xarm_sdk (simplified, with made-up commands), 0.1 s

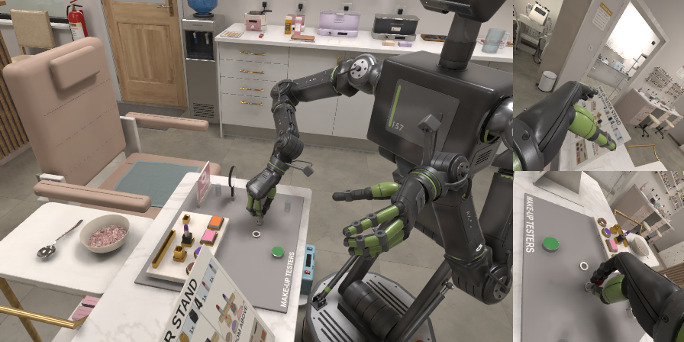R 400 -232 53, 5 0 -100, 100 8 5, 3, tips 15 38 124, 24 53 125, 7 59 125, -10 40 60, -21 40 54. L 506 151 379, 79 -54 -29, -60 -78 -17, 96, tips 15 12 123, 21 -106 124, 4 -106 125, -13 -107 122, -28 -104 102. Base. Camera 860 415 738, -47 -69 -56, -84 55 2
right.set_servo_cartesian([400.0, -232.1, 52.6, 177.2, 0.3, 94.8])
right.set_gripper_position(26)
right.move_thumb(15.2, 38.2, 123.6)
right.move_index(24.3, 53.3, 124.6)
right.move_middle(6.5, 58.8, 124.9)
right.move_ring(-9.7, 39.8, 59.9)
right.move_little(-20.9, 39.8, 54.0)
left.set_servo_cartesian([505.8, 150.8, 379.4, -149.7, -70.6, -66.3])
left.set_gripper_position(850)
left.move_thumb(15.0, 12.0, 123.1)
left.move_index(21.1, -105.6, 124.2)
left.move_middle(4.0, -106.2, 125.3)
left.move_ring(-12.6, -106.9, 121.5)
left.move_little(-28.1, -104.4, 102.2)
base.move(0.0, 0.0, 0.0)

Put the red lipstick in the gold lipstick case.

right.set_servo_cartesian([400.3, -231.8, 56.4, 177.2, 0.3, 94.8])
right.set_gripper_position(0)
right.move_thumb(17.8, 59.6, 114.8)
right.move_index(21.1, 44.3, 121.0)
right.move_middle(5.7, 46.7, 118.9)
right.move_ring(-9.8, 40.3, 58.2)
right.move_little(-20.8, 39.8, 52.9)
left.set_servo_cartesian([505.7, 150.8, 379.4, -149.6, -70.6, -66.4])
base.move(0.0, 0.2, 0.0)
